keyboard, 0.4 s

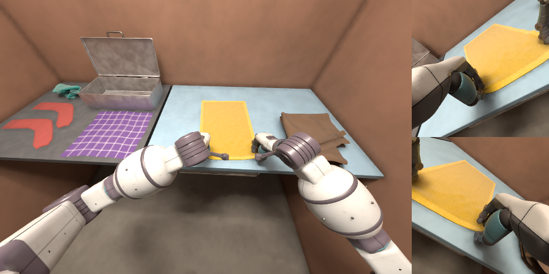R 236 534 362, 0 100 7, -1 -7 100, 25, tips 21 36 153, 30 82 155, 6 81 155. L -9 537 367, 1 100 7, -6 7 -100, 3, tips 22 -48 151, 30 -71 152, 6 -73 153. Base. Head 3 49. Camera 1406, 0 75 66, 100 0 0

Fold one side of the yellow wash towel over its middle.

R> r1 x20 thumb 2 24 -5 index 0 -13 -4 middle 0 -6 -2 L> z14 thumb 0 6 2 index 0 -6 2 middle 0 -4 0
